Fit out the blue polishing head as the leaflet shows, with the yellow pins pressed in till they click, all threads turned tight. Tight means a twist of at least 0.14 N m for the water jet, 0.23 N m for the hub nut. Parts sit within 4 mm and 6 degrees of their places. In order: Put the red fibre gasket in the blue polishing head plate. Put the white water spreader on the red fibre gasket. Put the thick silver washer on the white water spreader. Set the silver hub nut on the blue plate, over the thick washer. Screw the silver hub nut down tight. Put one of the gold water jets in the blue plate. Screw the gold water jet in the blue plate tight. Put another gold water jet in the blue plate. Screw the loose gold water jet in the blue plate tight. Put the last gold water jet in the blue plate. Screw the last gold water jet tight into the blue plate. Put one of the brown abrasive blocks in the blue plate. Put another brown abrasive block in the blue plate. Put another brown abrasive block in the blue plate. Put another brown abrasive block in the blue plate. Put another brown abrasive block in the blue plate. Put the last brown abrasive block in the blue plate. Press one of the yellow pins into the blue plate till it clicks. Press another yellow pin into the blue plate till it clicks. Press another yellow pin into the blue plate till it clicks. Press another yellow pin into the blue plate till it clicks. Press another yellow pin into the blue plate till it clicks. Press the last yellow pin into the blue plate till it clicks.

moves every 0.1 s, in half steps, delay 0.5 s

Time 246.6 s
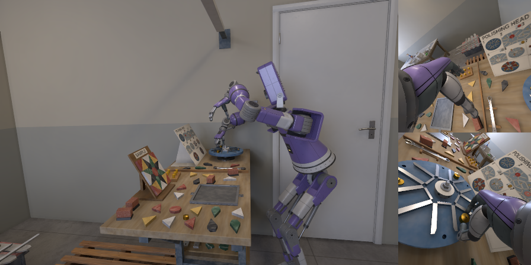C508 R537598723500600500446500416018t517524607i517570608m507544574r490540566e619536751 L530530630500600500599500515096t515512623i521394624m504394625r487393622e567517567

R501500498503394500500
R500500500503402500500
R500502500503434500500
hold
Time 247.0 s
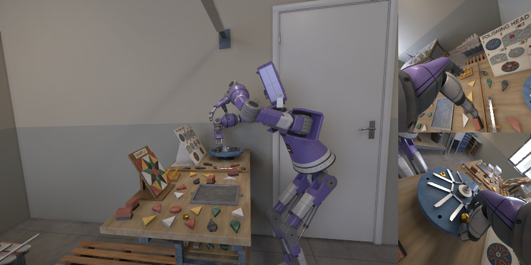C508 R538598723499600499519499402018t517524607i517570608m507544574r490540566e601543747 L530530630500600500599500515096t515512623i521394624m504394625r487393622e567517567

R502500501503496500500
R502500501
hold
Rt500503500i500497500
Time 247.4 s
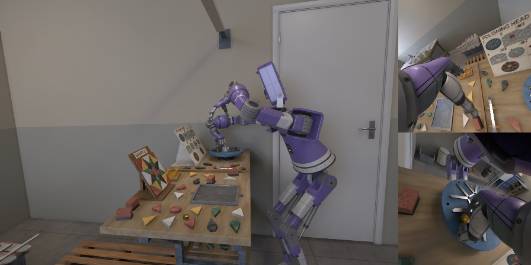C508 R538598722500600499575499434018t517524607i517570608m507544574r490540566e588546741 L530530630500600500599500515096t515512623i521394624m504394625r487393622e567517567

Rt501505500i501495500
R500500500500502500500i501495500
Ri501495500
R500500500500502500500t499497500i500495500
R500500500500502500500t500499499i500498499
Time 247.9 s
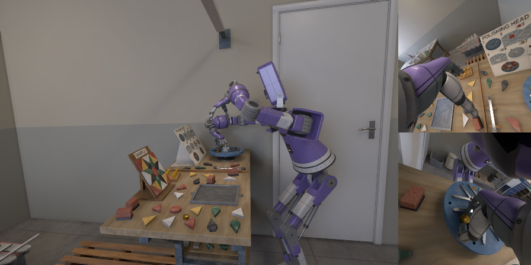C508 R538598722500600500576500435018t517524607i517570608m507544574r490540566e588546740 L530530630500600500599500515096t515512623i521394624m504394625r487393622e567517567

R500500500500510500500t500505497i501494496m500500497r500500498
R499502502500544500500t501510496i502490494r500500497
R499502502500582500500t501510497i502490495m500500497r500500497
R499500502500600500500t501511496i502488495m500500497r500500497
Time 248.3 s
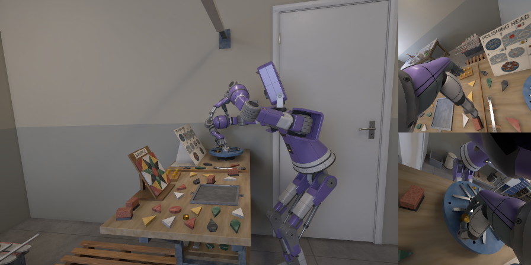C508 R538598722500600500575500434012t517527607i518565608m507544574r490540566e588546741 L530530630500600500599500515096t515512623i521394624m504394625r487393622e567517567

R500500503500606500500m500500497r500500497
R500500503499606502500m500500497r500500497
R500502503499606502500m500500497r500500497
R500502503497606500500e591470517
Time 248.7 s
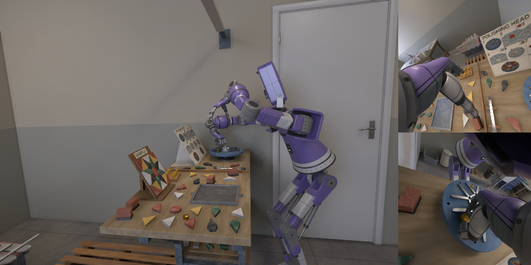C508 R538598722500600500560500420010t517528606i518563607m507544572r490540564e593545743 L530530630500600500599500515096t515512623i521394624m504394625r487393622e567517567

R500502503498606499500m500500497r500501498
R500502503500600500500
R500502503500594500500m500500497r500501498
R500502503499588502500e543470498
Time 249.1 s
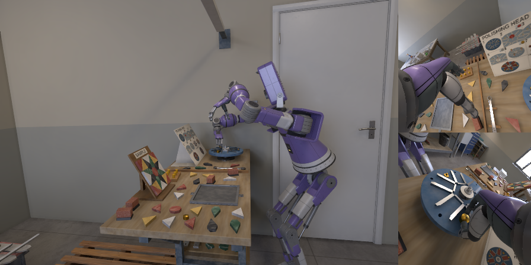C508 R537598723500600501489501401010t516529606i518563608m507544568r490540560e611539750 L530530630500600500599500515096t515512623i521394624m504394625r487393622e567517567

R502502501499578502500
R502502501499574502500t502510495m500501499r500502499
R503502500500574500500e506502499
R503502500500580500500
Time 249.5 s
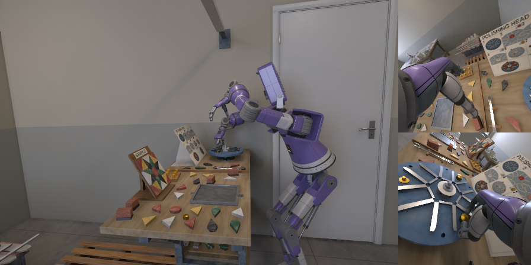C508 R537598723501600501425501434010t517529606i518564608m507544565r490541557e625532751 L531530630500600500599500515096t515512623i521394624m504394625r487393622e567517567

R502502501500584500500
R502502501500592500500e461530504
R500502500500602500500
R501502498500608500500
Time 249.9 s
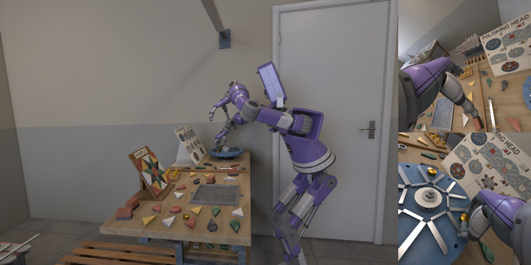C508 R538598723500600500401500484010t517529606i518564608m507544563r490543556e630529750 L530530630500600500599500515096t515512623i521394624m504394625r487393622e567517567

R501502498501606498500
R500500500501606498500
R500500500501598498500
R500500500503560500500
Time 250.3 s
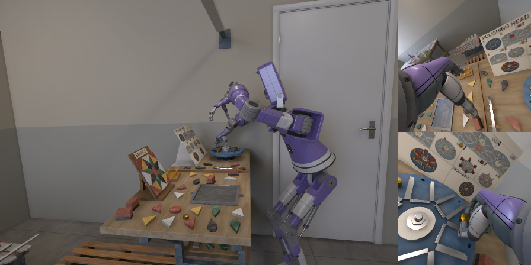C508 R538598723500600499411500545010t517529606i518564608m507545562r490544555e622535751 L531530630500600500599500515096t515512623i521394624m504394625r487393622e567517567

hold
R502500501501504498500
hold
hold
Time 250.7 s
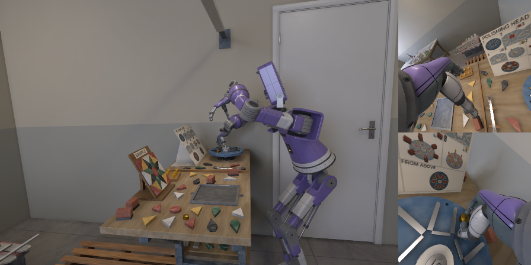C508 R538598723500600499466501594010t517529607i518563608m507545562r490544555e603543747 L530530630500600500599500515096t515512623i521394624m504394625r487393622e567517567

Rt501507497i502491496
R499500502500498500500t500502499i500497499
Rt500499500i500501500
R499502502500492500500t500498500
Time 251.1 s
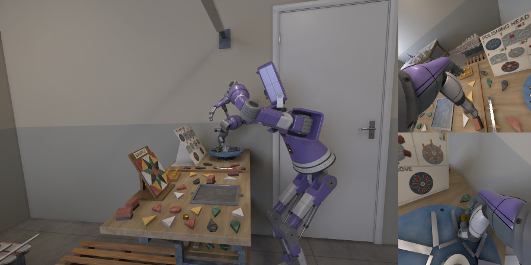C508 R539598723499600500484499599010t517529607i518563608m507545562r490544555e600544746 L531530630500600500599500515096t515512623i521394624m504394625r487393622e567517567

R499502502498456499500t500498500i500502500
R499502502498418499500t500497500i500503500
R502500501500398500500t499495500i499506500m500499502r500499502
R502500501500392500500t499495500i499504499m500499506r500499505e599460516
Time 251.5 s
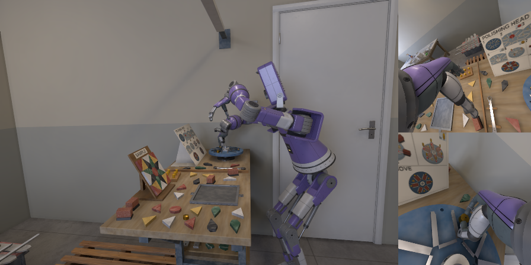C508 R538598723500600500483499599011t517529607i518564608m507545562r490544555e600544746 L531530630500600500599500515096t515512623i521394624m504394625r487393622e567517567

R498498499499392502500t500499499r500499505
R497498498497394500500m500500506r500499505
R500502500497402500500t500502500m499500506r500499505
R499500502499414502500r500498504
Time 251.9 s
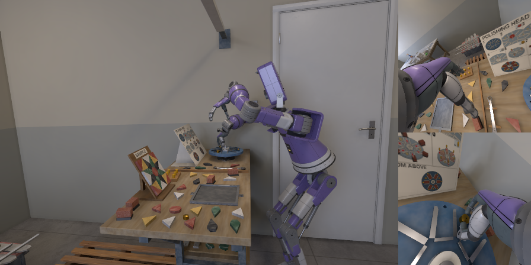C508 R538598723500600500447500585016t517525607i517567609m507545562r490544555e612538750 L530530630500600500599500515096t515512623i521394624m504394625r487393622e567517567

R497498500499420502500m500500503r500499503
R497498500499424502500
R497498500499426502500r500500501
R497498500499424502500
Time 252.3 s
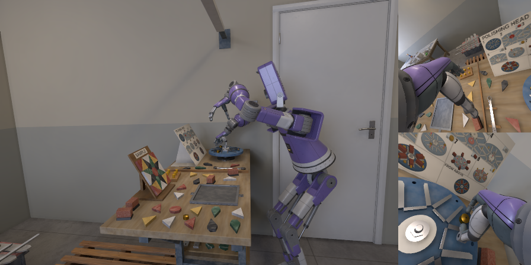C508 R538598723501600500403501526019t517523606i517570608m507544570r490542562e628532751 L530530630500600500599500515096t515512623i521394624m504394625r487393622e567517567

R497500498499418502500
R498500496499410502500
R499500494500402500500
R500500497500398500500
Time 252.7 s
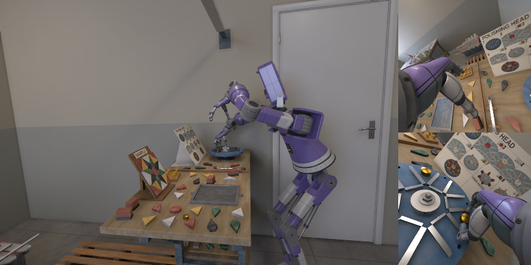C508 R538598724501600500405501470018t517524607i517570608m506544574r490541566e629530751 L530530630500600500599500515096t515512623i521394624m504394625r487393622e567517567

R500500497500394500500
R500500497500394500500
R501500496501392498500
R501502498503394500500
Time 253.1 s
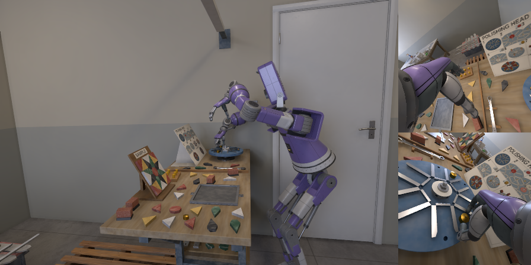C508 R537598723500600500438500421018t517524607i517570608m506544574r490540566e619536751 L530530630500600500599500515096t515512623i521394624m504394625r487393622e567516567

R503502500503392500500e419520465
R503500500503400500500
R500500500503438500500
R500500500503476500500
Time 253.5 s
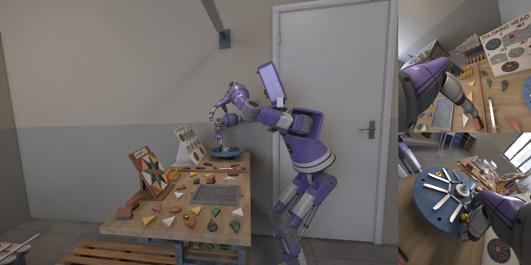C508 R537598723499600499510499400018t517524607i517570608m506544574r490540566e601543747 L530530630500600500599500515096t515512623i521394624m504394625r487393622e567516567

hold
hold
Rt500503500i500497500
Rt501505500i501495500
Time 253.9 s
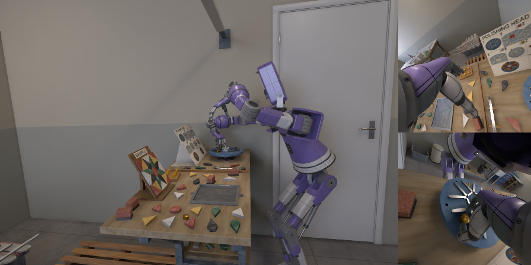C508 R538598722500600499573500431018t517524607i517570608m506544574r490540566e588546741 L530530630500600500599500515096t515512623i521394624m504394625r487393622e567517567

R500502500500502500500i501495500
Ri501495500
R500500500500502500500t500497499i501495500
R500500500500508500500t500499499i500498499
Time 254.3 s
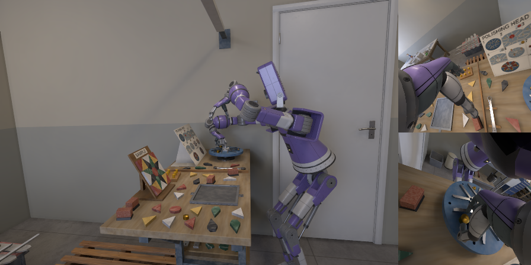C508 R538598722500600500576500435017t517524607i517569608m506544574r490540566e588546741 L530530630500600500599500515096t515512623i521394624m504394625r487393622e567517567

R499500502500544500500t500505498i500495497m500500498r500500498
R498502503500582500500t500510497i501491495m500500497r500500497
R498500503500604500500t501510496i502490495m500500497r500500497
R499500502500606500500t502511496i502489495m500500497r500500497
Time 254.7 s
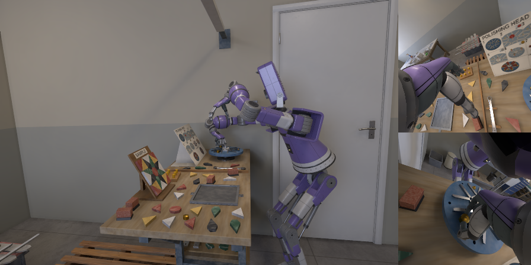C508 R538598722500600500575500434012t517527607i518564608m506544574r490540566e588546741 L530530630500600500599500515096t515512623i521394624m504394625r487393622e567517567

R500500503500606500500i502488495m500500497r500500497
R500500503497606500500m500500497r500500497
R500502503499608502500m500500497r500500497e594468520
R500502503499604502500
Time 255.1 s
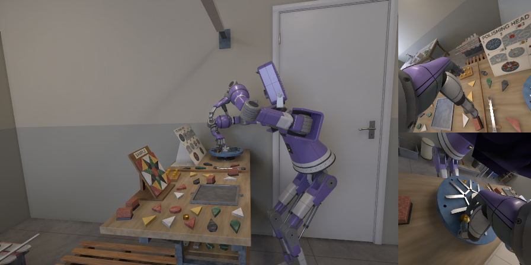C508 R537598722500600501535501407010t517529606i518563607m506544571r490541563e597544745 L530530630500600500599500515096t515512623i521394624m504394625r487393622e567517567

R502502501499602502500m500500497r500501497
R503502502500594500500
R502502501500582500500
R502502501499578502500m500501498r500501499
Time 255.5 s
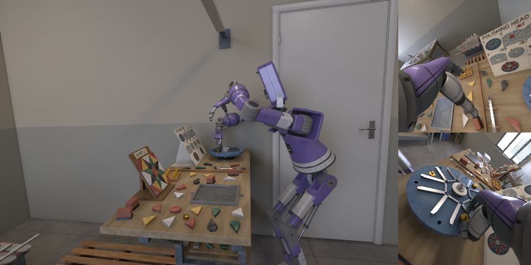C508 R537598723500600501462501408009t517529606i518563608m507544567r490541559e615537750 L530530630500600500599500515096t515512623i521394624m504394625r487393622e567517567

R503502500499574502500e517482497
R503502500500574500500e509506501
R503502500500576500500
R502502501500580500500
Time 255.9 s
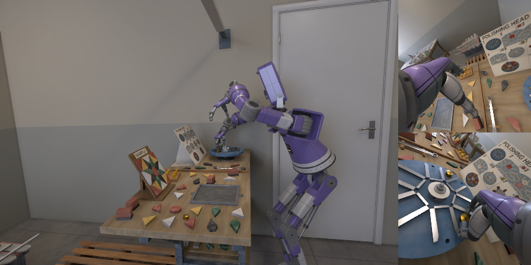C508 R537598723501600501412501452009t518529606i518563608m507544565r490542557e627530751 L530530630500600500599500515096t515512623i521394624m504394625r487393622e567517567

R502504501500594500500
R502504501500604500500e437542502
R503504502500608500500
R499500502500496500500
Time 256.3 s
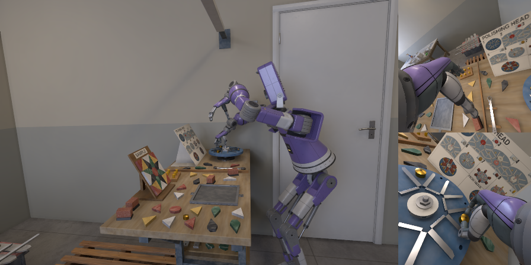C508 R538598723500600500400500503010t516530606i518564608m507545563r490542556e629529751 L530530630500600500599500515096t515512623i521394624m504394625r487393622e567517567

hold
hold
hold
hold
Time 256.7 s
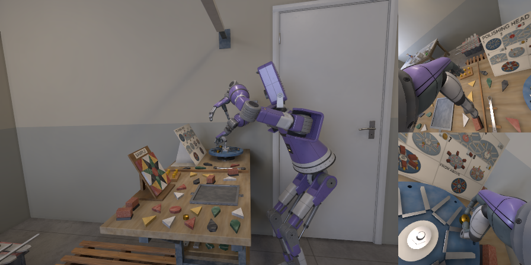C508 R538597723500600499425500567009t512530606i518564608m507545563r490542556e618536751 L531530630500600500599500515096t515512623i521394624m504394625r487393622e567517567

R496502492500514500500
R495504489500528500500
R495504489500522500500
R496504492498508499500
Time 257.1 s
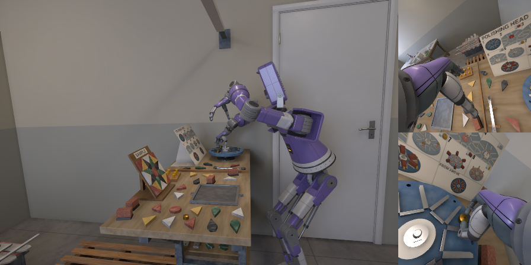C508 R538597724500600500413500549010t517529607i518563608m507545563r490542556e623534751 L531530630500600500599500515096t515512623i521394624m504394625r487393622e567517567

hold
hold
hold
R496504492501516498500t506510495i502488495r499501500
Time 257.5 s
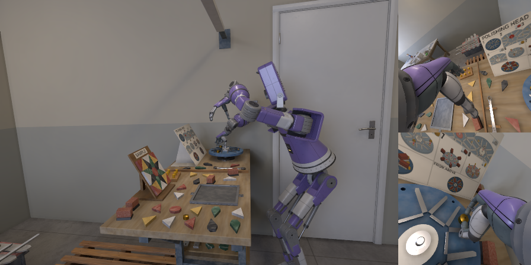C508 R538597724499600500420499560010t514529607i518563608m507545563r490542556e620535751 L531530630500600500599500515096t515512623i521394624m504394625r487393622e567517567

R496504492501528498500
R496504492498522499500
R497504493498510499500
hold
Rt508511494
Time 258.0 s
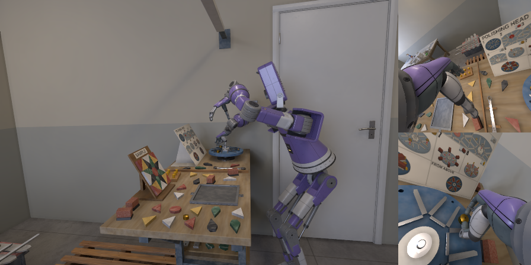C508 R538597723499600500423500564010t513529607i518563608m507545563r490543556e619536751 L531530630500600500599500515096t515512623i521394624m504394625r487393622e567517567

hold
hold
R498500499500500500500
hold
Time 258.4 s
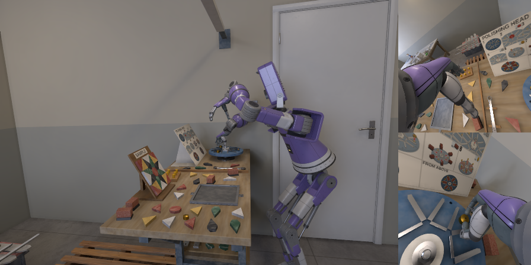C508 R538597723499600500430500571010t513529607i518564608m507545563r489543556e616537750 L531530630500600500599500515096t515512623i521394624m504394625r487393622e567517567

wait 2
R500500500500500500500
hold
R498500499t508511494
hold
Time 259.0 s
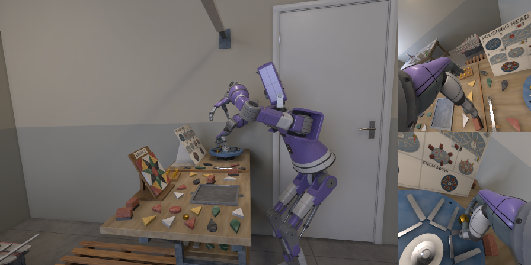C508 R538597723499600500429499571010t513529607i518563608m507545563r489543556e617536750 L531530630500600500599500515096t515512623i521394624m504394625r487393622e567517567

Rt506508496i502492496
R496502495500502497500t501502499i500498499
R496504492t500499500i500501500
R496504492500502497500t500498500
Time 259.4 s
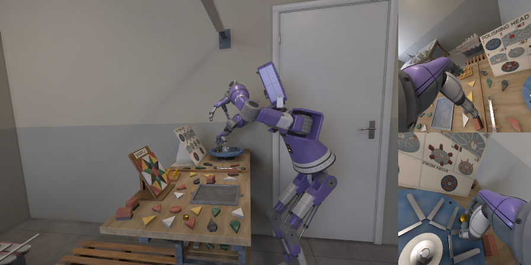C508 R538597724498600500429499570010t514529607i518563608m507545563r489543556e617536751 L531530630500600500599500515096t515512623i521394624m504394625r487393622e567517567

Rt501497500i500502500
Rt500497500i500502500
R500496500t500494500i499507500m500499502r500499502
R500476500t501496500m500499506r501498506
R500454500t502498500i500503500m500498507r501497507
R502440501m500500506r500498506
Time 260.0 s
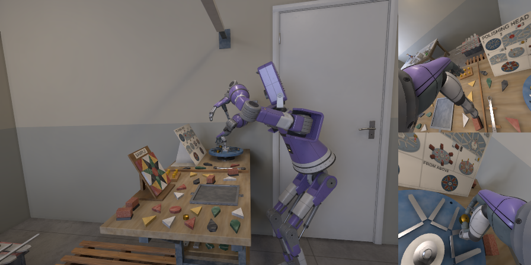C508 R538598723500600500430500571012t514528607i518565608m507545563r489543556e615537750 L530530630500600500599500515096t515512623i521394624m504394625r487393622e567517567

R502438501i500499499m500500505r500499504
R500448500
R498464499m500500502
R498484499r500500501
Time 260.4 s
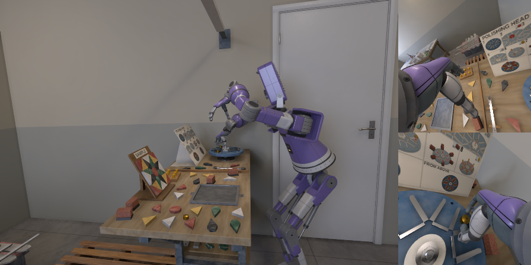C508 R538594722500600500430500571020t515522607i517572608m507543567r490541560e616537750 L530530630500600500599500515096t515512623i521394624m504394625r487393622e567517567

R500496500
Rm500500501
hold
hold
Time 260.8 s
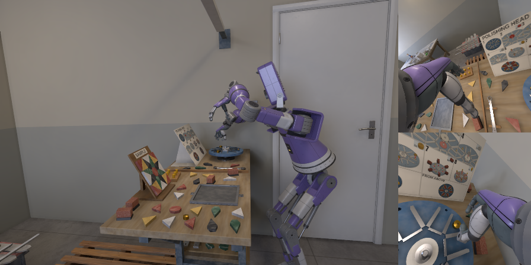C508 R538583722500600499430500571019t516522607i517571607m507543573r490540565e616536750 L530530630500600500599500515096t515512623i521394624m504394625r487393622e567517567

B500501500
B501503500
R500500500 B502504500
B503506500
B503508500
B503510500
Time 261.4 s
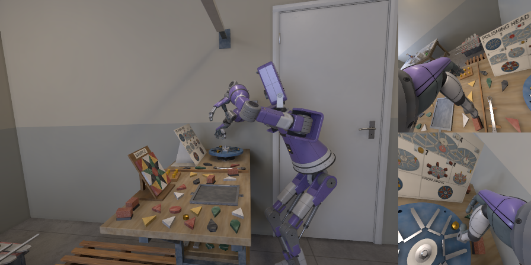C508 R538582722500600500430500571019t516523607i517571607m507543574r490540566e616536750 L530530630500600500599500515096t515512623i521394624m504394625r487393622e567517567

B504511500
B505513500
B506514500
B506516500
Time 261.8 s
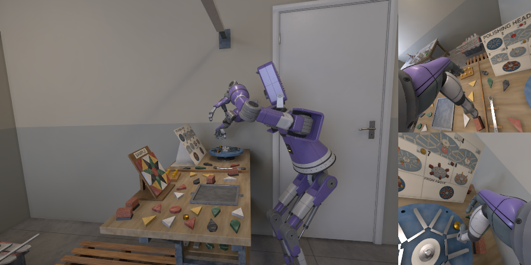C508 R537582720500600499430500571019t516523607i517571607m507543574r490540566e616536748 L530530627500600500599500515096t515512623i521394624m504394625r487393622e566517565

B506518500
B507520500
B508521499
B509522499
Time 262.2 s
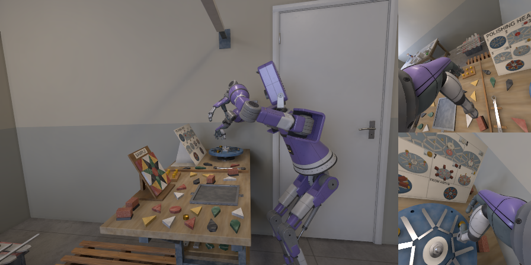C508 R536582715500600499430500571019t516523607i517571607m507543574r490540566e615536742 L529530622500600500599500515096t515512623i521394624m504394625r487393622e565517559

B509524500
B509525500
B510527500
B510528500
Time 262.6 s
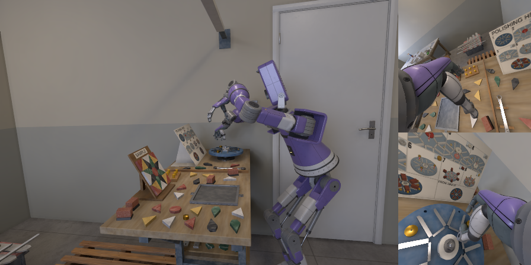C508 R534582706500600500430500571019t516523607i517571607m507543574r490540566e613536734 L527530613500600500599500515096t515512623i521394624m504394625r487393622e563517551

B511530500
B511530500
B512531499
B513532499
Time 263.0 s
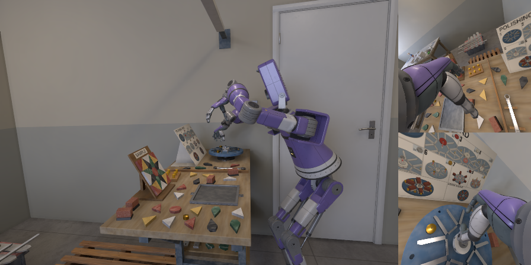C508 R532582695500600500430500571019t516523607i517571607m507543574r490540566e611536723 L525530603500600500599500515096t515512623i521394624m504394625r487393622e561517540

B513534500
B513535500
B513537500
B514537500
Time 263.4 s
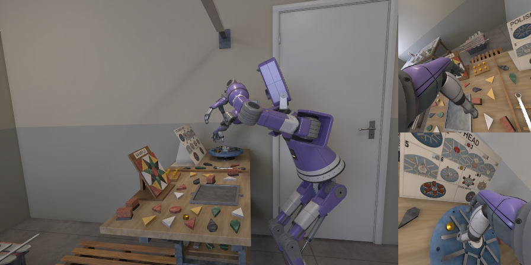C508 R529582682500600500430500571019t516523607i517571607m507543574r490540566e608536710 L522530589500600500599500514096t515512623i521394624m504394625r487393622e558517527

B514537500
B515538499
B515539499
B515541500
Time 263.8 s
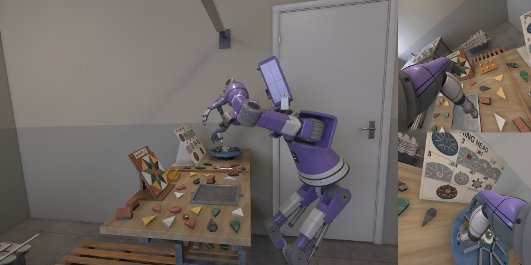C508 R526582667500600499430500571019t516523607i517571607m507543574r490540566e605536694 L518530574500600500599500514096t515512623i521394624m504394625r487393622e554517511

B515541500
B515541500
B516542499
B516542499
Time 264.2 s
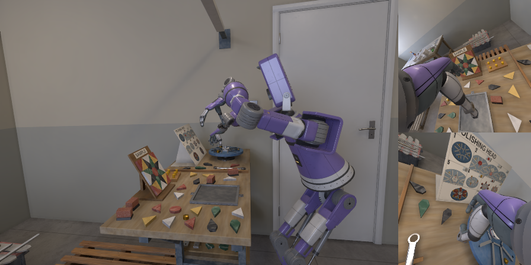C508 R522582650500600499430500572019t516523607i517571607m507543574r490540566e601536678 L515530558500600500599500514096t515512623i521394624m504394625r487393622e550517495

B515542500
B516543500
B516542500
B516542499
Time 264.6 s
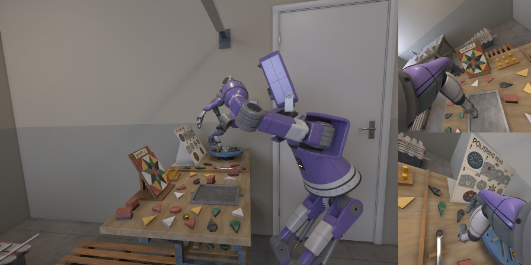C508 R519582632500600499430500572019t516523607i517571607m507543574r490540566e597536660 L511530540500600500599500514096t515512623i521394624m504394625r487393622e547517477

B516542500
B516542500
B516543500
B516542499
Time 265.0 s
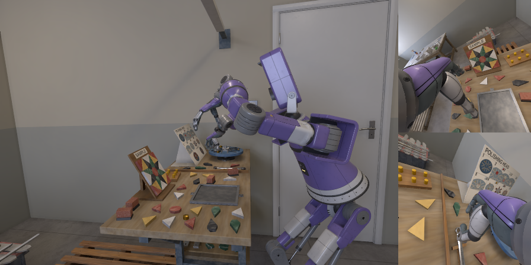C508 R515582614500600500430500572019t516523607i517571607m507543574r490540566e593536641 L507530521500600500599500514096t515512623i521394624m504394625r487393622e542517458

B516543499
B515542500
B515541500
B515540500
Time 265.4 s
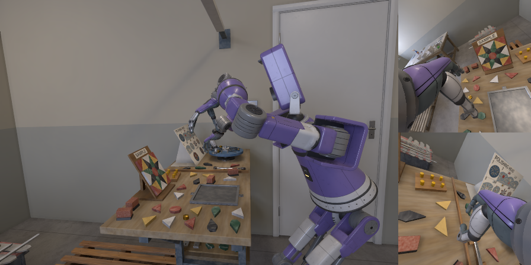C508 R510582595500600500430500572019t516523607i517571607m507543574r490540566e589536623 L503530502500600500599500514096t515512623i521394624m504394625r487393622e538517440

B515541499
B515539499
B515539499
B514538500
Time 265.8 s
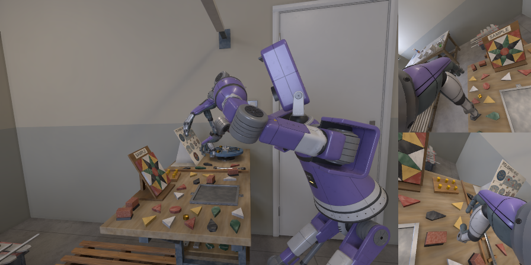C508 R507582577500600500430500572019t516523607i517571607m507543574r490540566e585536604 L499530484500600500599500514096t515512623i521394624m504394625r487393622e534517422

B514538500
B514536500
B513535500
B513535500
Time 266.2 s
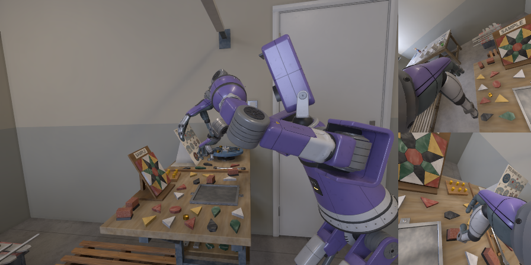C508 R503581560500600500431500572019t516523607i517571607m507543574r490540566e582536587 L495530467500600500599500514096t515512623i521394624m504394625r487393622e530517404

B513534500
B512533499
B512531499
B511530500
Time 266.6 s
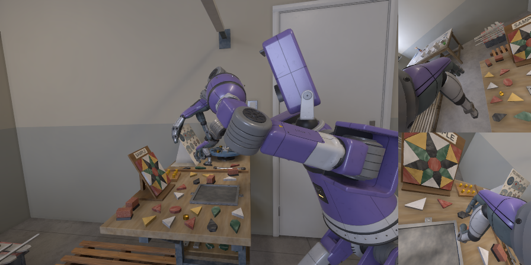C508 R499582544500600500431500572019t516523607i517571607m507543574r490540566e578536571 L491530451500600500599500514096t515512623i521394624m504394625r487393622e527517388

B511529500
B510528500
B510526500
B509524500
